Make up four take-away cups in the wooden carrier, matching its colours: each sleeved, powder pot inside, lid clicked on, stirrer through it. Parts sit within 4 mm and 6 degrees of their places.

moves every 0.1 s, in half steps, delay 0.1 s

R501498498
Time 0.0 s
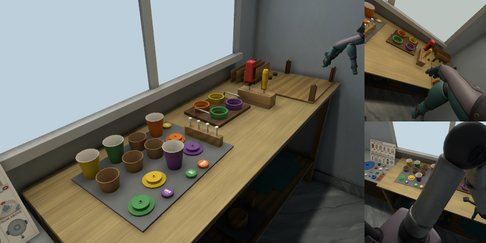C530 R643591493500600500447500585096t515488623i521606624m504606625r487607622l472604602e644465428

R501504498
R501514498e500516500
R501530498e500532500
R501546498e500548500
R501560498e499556507
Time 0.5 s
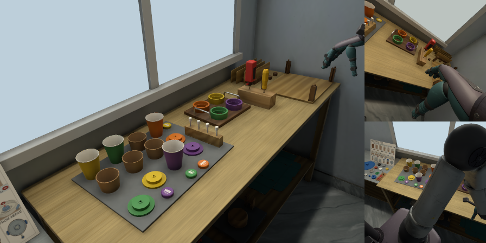C530 R643593493500600500447500585096t515488623i521606624m504606625r487607622l472604602e644467428

R501562498e500558510
R501558498e501556506
R501554498e500554503
R501552496e500552500
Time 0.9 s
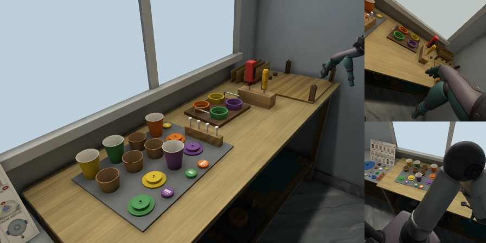C530 R643603494500600500447500585096t515488623i521606624m504606625r487607622l472604602e644476430

R501550496e498550499
R500548497e500550497
R501548498e500550497
R501550498e501552498
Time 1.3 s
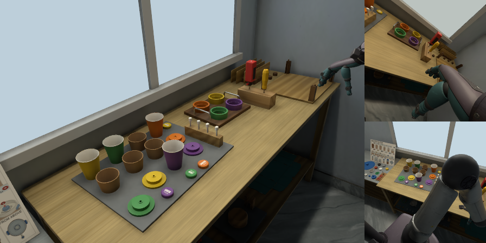C530 R643612493500600500447500585096t515488623i521606624m504606625r487607622l472604602e644485430

R501544498e501548493
R501530498e502538488
R501514498
hold
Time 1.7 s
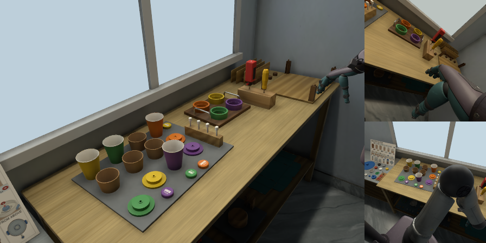C530 R643620493500600500447500585096t515488623i521606624m504606625r487607622l472604602e644494429

hold
hold
B501502500
B506509500
B514521500
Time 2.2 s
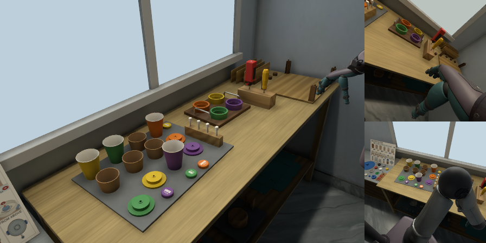C530 R643621493500600500447500585096t515488623i521606624m504606625r487607622l472604602e644494428

B523533500
B529542500
B533548500
B535551500
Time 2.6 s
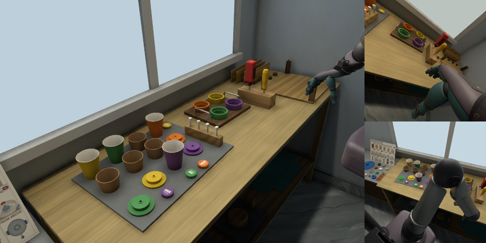C530 R628620494500600500447500585096t515488623i521606624m504606625r487607622l472604602e629494429

B534551500
B531546500
B526539500
B520529500
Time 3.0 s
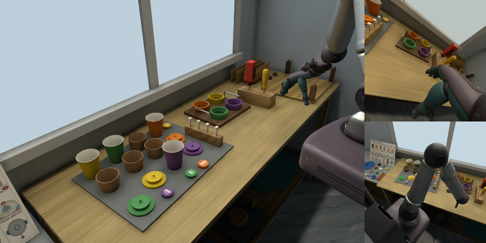C530 R602621495500600500447500585096t515488623i521606624m504606625r487607622l472604602e604494430

B512517500
hold
hold
hold
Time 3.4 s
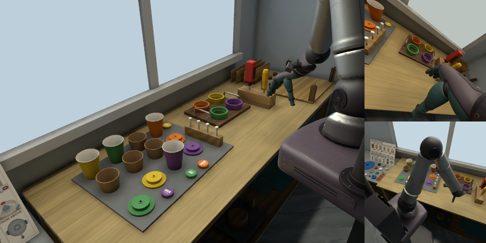C530 R592621495500600500447500585096t515488623i521606624m504606625r487607622l472604602e593494430

hold
hold
hold
hold
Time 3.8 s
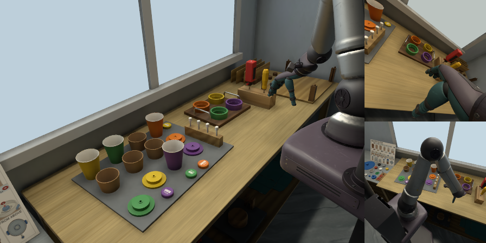C530 R593621495500600500447500585096t515488623i521606624m504606625r487607622l472604602e594494430

hold
hold
Ri498500500m500487500r500495501
Ri496500500m500461491r500472499l501485506
Ri495500500m501444468r501440477l505454502
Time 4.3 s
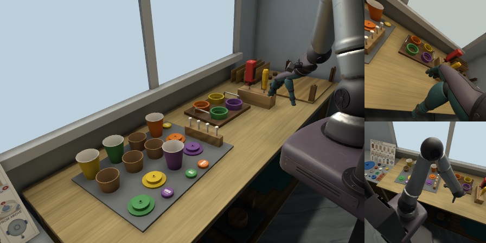C530 R592621495500600500447500585096t515488623i520606624m504599625r487603622l472604602e594494430

Rm502453454r502441452l507437478
Ri498500500m502477460r505466447l506453454
Rm501494479r503492468l504481457
Rr500500492l500500479
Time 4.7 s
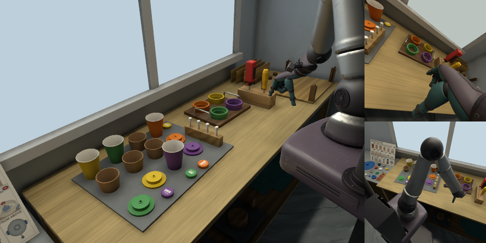C530 R592621495500600500447500585071t515488623i516604624m506544578r490540572l478538573e594494430

Rm500500498r500500498l500501493
R492494497500498500500t500509501i500491501m500500499r499500498
R473484492500494500500t500512501i500489501l501500498
R444476484500490500500t500510501
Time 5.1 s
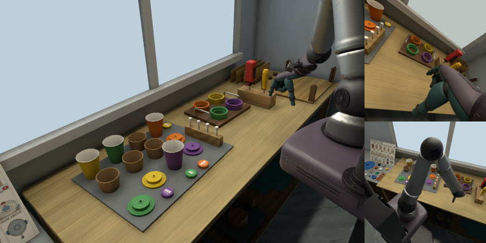C530 R592620495500600500447500585064t515493624i516600625m506544574r490540567l478539560e594494430

R410474475500482500500t500505500i500494500
R384478469500478500500t500504501i500494501
R369484465500474500500t500512501i500487501m500500498r500501498l500500498
R365490464500472500500t500502500i499500500m500499500r500500499l501500500
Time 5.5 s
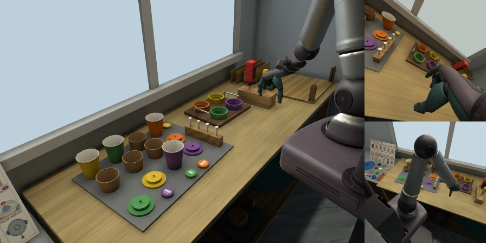C530 R576616492500600500438500579051t515501625i516590626m506544574r490540567l479539560e591492424

R363494463500472500500m500500501l500500501
R363494463500472500500m500500501l500500501
R363496463502472501500i500502500
R363496463500474503500
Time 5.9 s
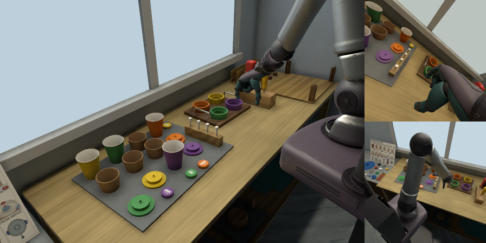C530 R552615486501600500426501567049t515503625i515591625m506543574r490540566l479539560e587491421

R363498463500474503500
R362498465499472502500
R365498464500472500500
R365498464500472500500
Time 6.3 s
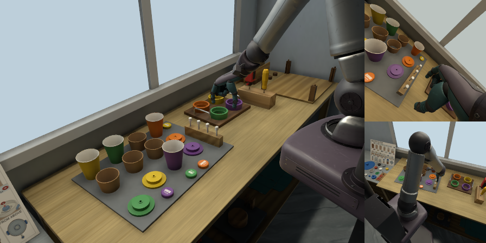C530 R529615480500600500416500555050t515503625i515591626m506544574r490540566l478539560e580493421

R365500464502474501500
R363504463502474501500
R365508464502474501500
R365514464499472502500
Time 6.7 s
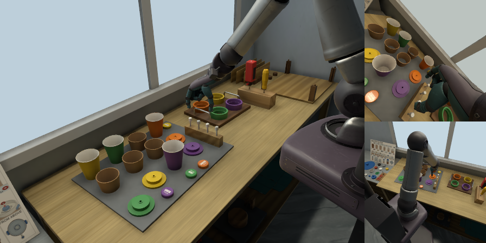C530 R505616474501600500409500541050t515503625i515591626m506544574r490540566l478539560e570497422

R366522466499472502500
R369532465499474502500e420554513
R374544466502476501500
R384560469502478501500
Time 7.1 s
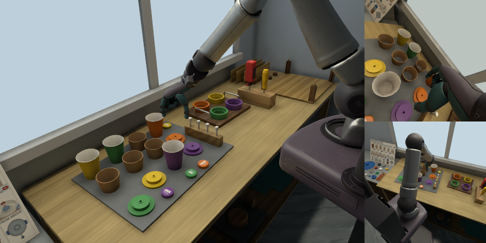C530 R482620468501600499403501525050t515503625i515591626m506544574r490540566l478539560e556504422

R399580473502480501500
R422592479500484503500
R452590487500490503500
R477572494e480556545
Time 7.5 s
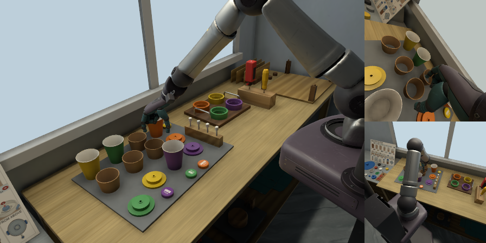C530 R464634463501600500401501514050t515503625i515591626m506544574r490540566l478539560e542517425

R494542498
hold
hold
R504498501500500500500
